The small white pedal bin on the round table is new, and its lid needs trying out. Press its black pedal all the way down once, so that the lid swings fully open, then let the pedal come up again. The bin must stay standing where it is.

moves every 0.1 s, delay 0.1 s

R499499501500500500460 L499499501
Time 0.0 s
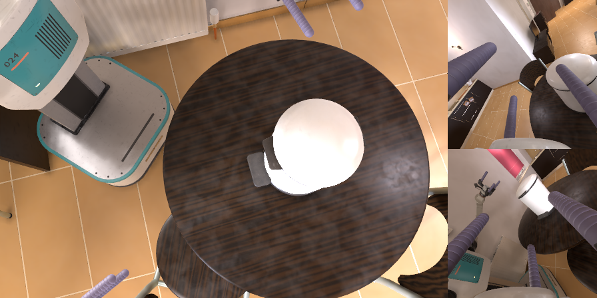C579 R457683222577507563564500423116e318670220 L555644342552507415421542456116e475670478

R503502506499500500460
R508508513496500501460
R516514521493501503500
R523520529491501504460
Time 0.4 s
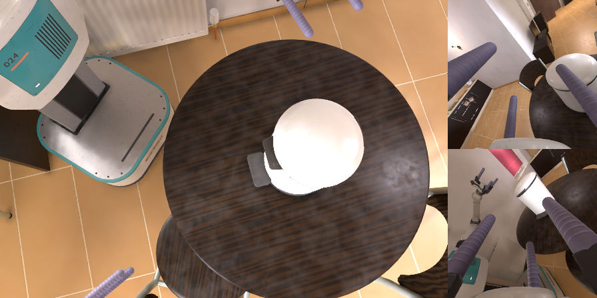C579 R463688228577514562563496423071e320666219 L555644342552507415421542456116e475670478

R527523534489501504460 L499499501
R528524534488502504460
R527524534489502504463
R527524534489501503500
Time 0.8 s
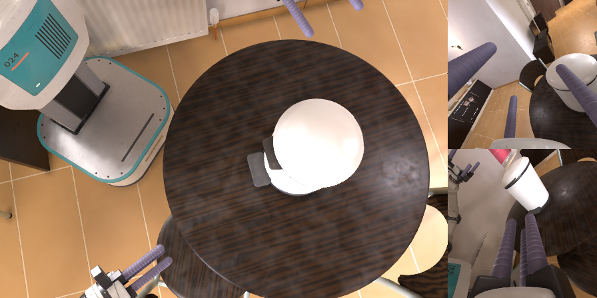C579 R476699243577529558563487423008e331656218 L555644342552507415421542456116e475670478

R527524534488501503500
R527524533489502504500
R527523533489502504500
R527523533488501504500
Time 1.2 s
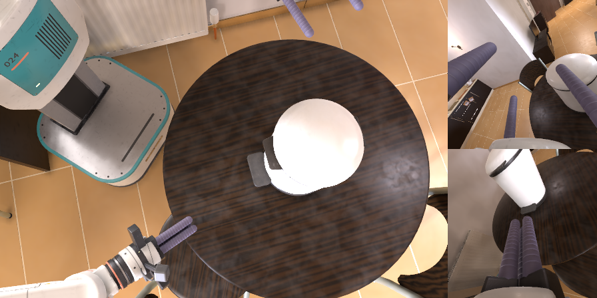C579 R487709256575541552563479425008e347646219 L555644342552507415421542456116e475670478

R527523532489501503500
R527524532489502503500
R527524532489502504500
R528522532489502504500
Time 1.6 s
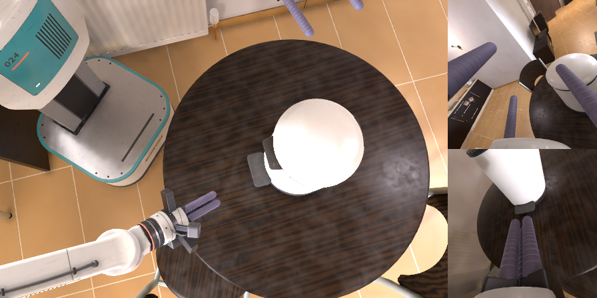C579 R499720270573553543563470428008e369638225 L555644342552507415421542456116e475670478

R526521529489501503500
R522518524491501502500
R517514519493501502500
R513511514494501501500
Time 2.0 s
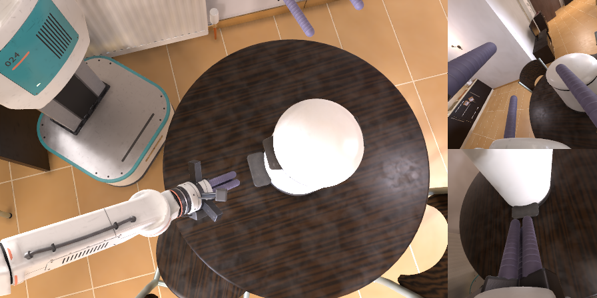C579 R510729281571562534564464432008e388632235 L555644343552507415421542456116e475670478

R509507508496501501500
R505504504
R501502502499500500500
hold
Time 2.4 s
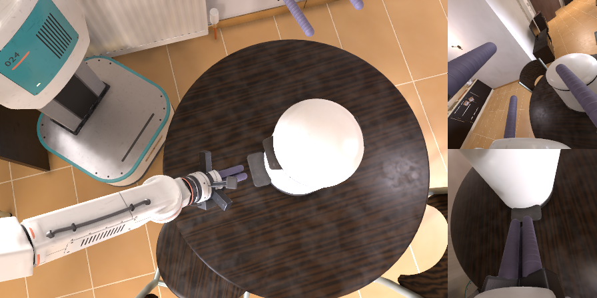C579 R513732284570564531564462433008e394631239 L555644343552507415421542456116e475670478

R499499500
hold
hold
hold
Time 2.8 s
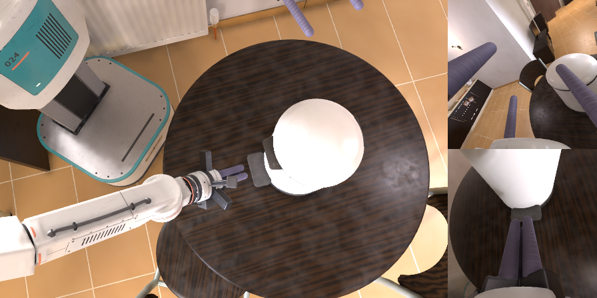C579 R513732284570564531564461433008e394631239 L555644343552507415421542456116e475670478

hold
R497498499
hold
hold
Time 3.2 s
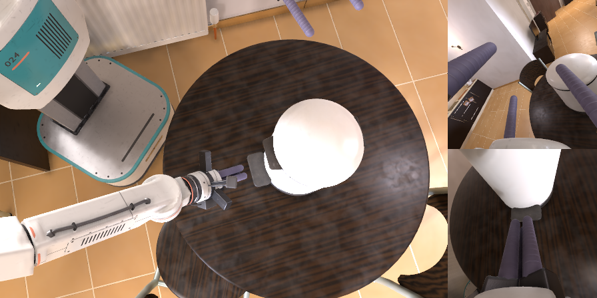C579 R513731284570564531564461433008e394631239 L555644343552507415421542456116e475670478

R499499500
hold
hold
hold
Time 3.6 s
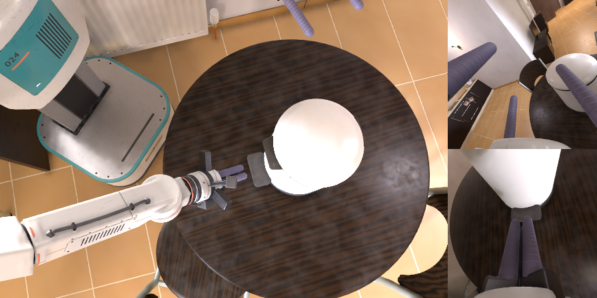C579 R513731284570564531564461433008e394631239 L555644343552507415421542456116e475670478

hold
hold
hold
hold
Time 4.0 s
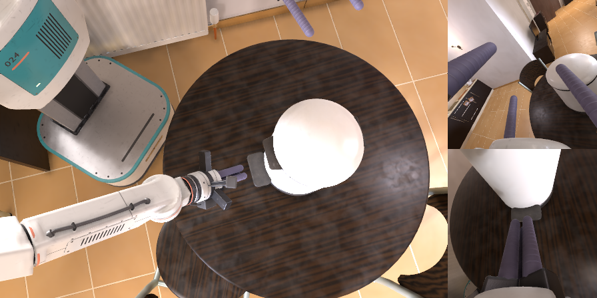C579 R513731284570564531564461433008e394631239 L555644343552507415421542456116e475670478

hold
hold
hold
hold
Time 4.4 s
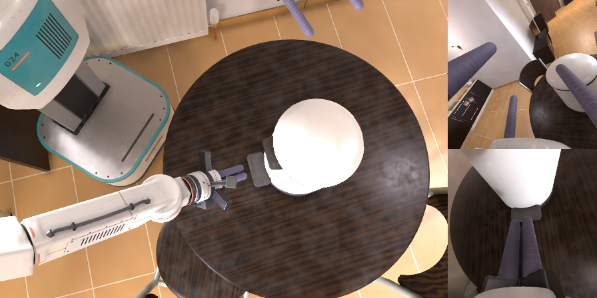C579 R513731284570564531564461433008e394631239 L555644343552507415421542456116e475670478

hold
hold
hold
hold
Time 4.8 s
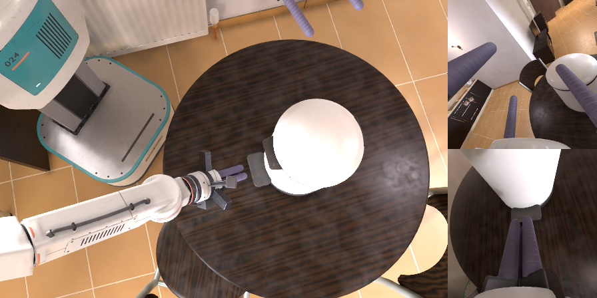C579 R513731284570564531564461433008e394631239 L555644343552507415421542456116e475670478

R507506504
R516513508
R522520510
R524524510
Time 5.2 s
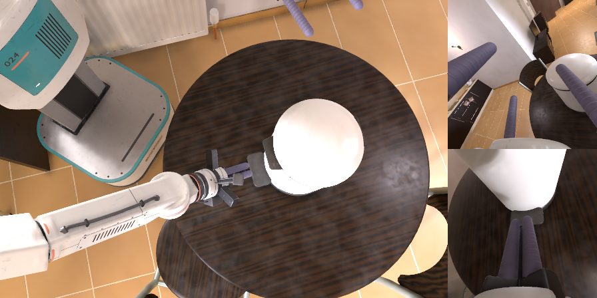C579 R521739287570565531564462434008e401636241 L555644343552507415421542456116e475670478

R519523508
R511520505
R504517502
R500516500
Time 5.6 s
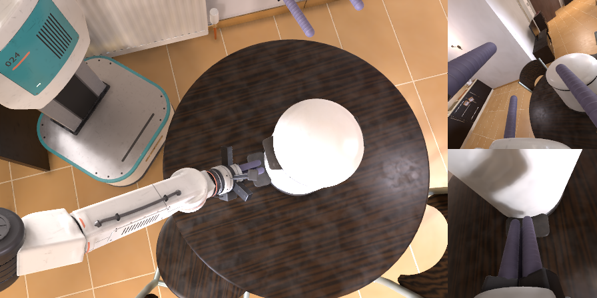C579 R526747289570564531564462434008e409645241 L555644343552507415421542456116e475670478

R499516500
R498522500
R499526500
R498527500
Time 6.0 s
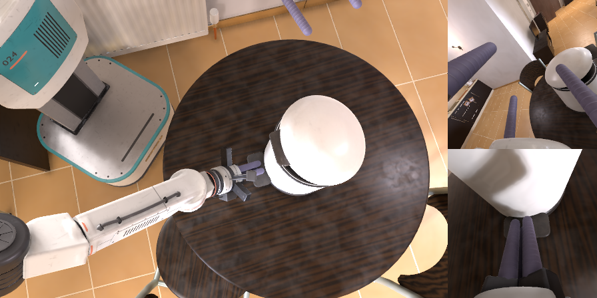C579 R526750289572562531563460433008e409650239 L554643343552507415421542456116e475670478

R498523500
hold
R498512500
hold
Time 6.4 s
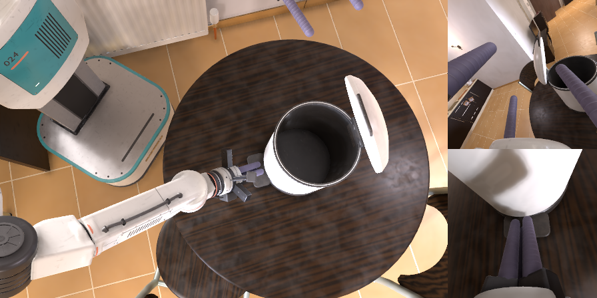C579 R526753289571563531563461433008e410652238 L555644343552507415421542456116e475670478

hold
R498504500
R498497500
R498489500
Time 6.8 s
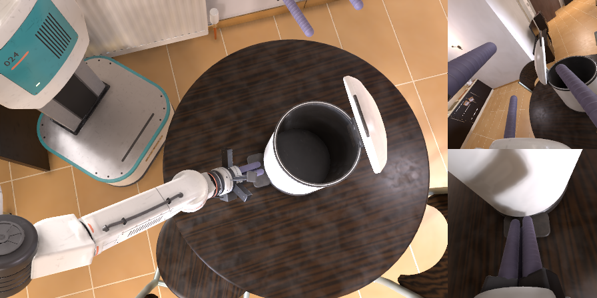C579 R526752289570564531564462433008e410651239 L555644342552507415421542456116e475670478

R498481500
R494476498
R489475496
R483476493
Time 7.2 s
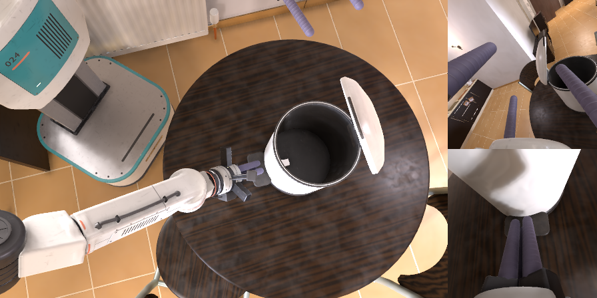C579 R524744289571564530564461433008e406642241 L555644343552507415421542456116e475670478

R480479491
R486487494
hold
R499500500
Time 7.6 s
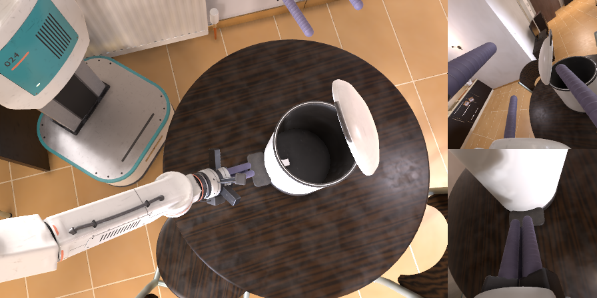C579 R518738286570564531564461433008e400637239 L555644343552507415421542456116e475670478

hold
R499499499500500500540
R490493495500500500540
R477485490500500500540
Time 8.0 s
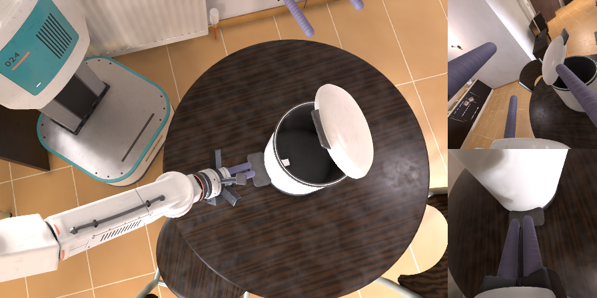C579 R517737285570564530564462433033e399636239 L555644343552507415421542456116e475670478

R467478486500500500540
R461476483500500500540
R463477484500500500540
R468480486500500500526
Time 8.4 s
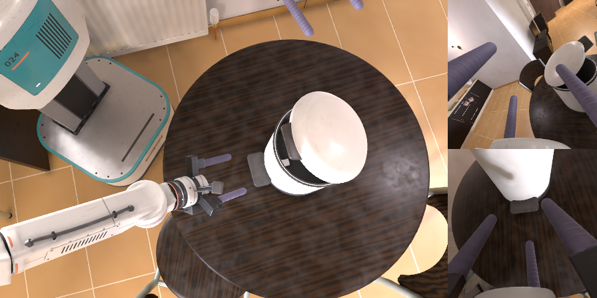C579 R502728279571564530564461433106e382627236 L555644343551507415421542456116e475670478

R477485490
R485491493
R492496496
R497498499
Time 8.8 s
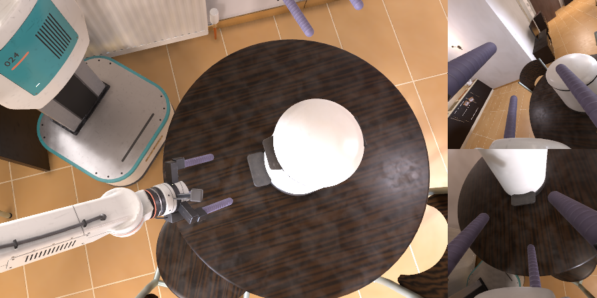C579 R495723276571564530564461433116e374623236 L555644343552507415421542456116e475670478

hold
hold
hold
hold
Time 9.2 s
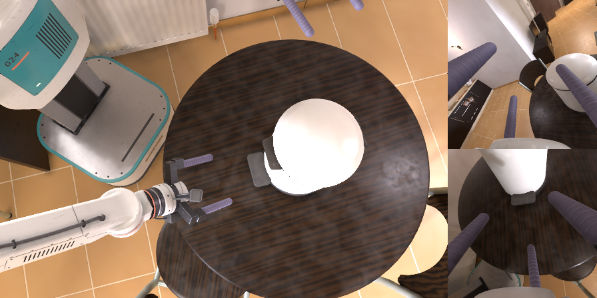C579 R495723276570564530564461433116e374623236 L555644342552507415421542456116e475670478

hold
hold
hold
hold
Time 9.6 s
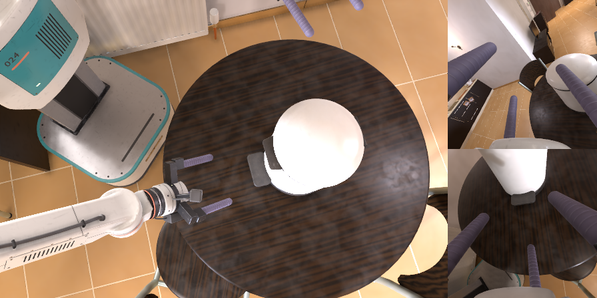C579 R495723276570564530564461433116e374623236 L555644342552507415421542456116e475670478

hold
hold
hold
hold
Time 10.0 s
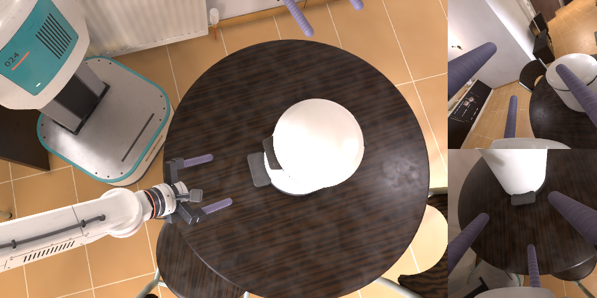C579 R495723276570564530564461433116e374623236 L555644342552507415421542456116e475670478

hold
hold
hold
hold
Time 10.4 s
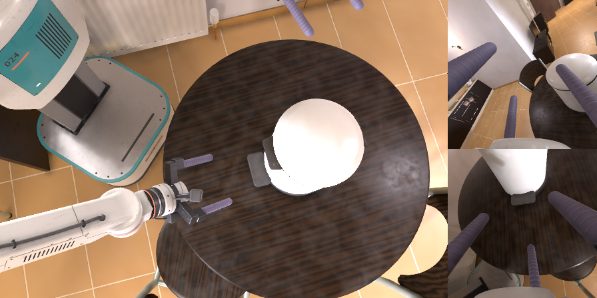C579 R495723276570564530564461433116e374623236 L555644342552507415421542456116e475670478

done
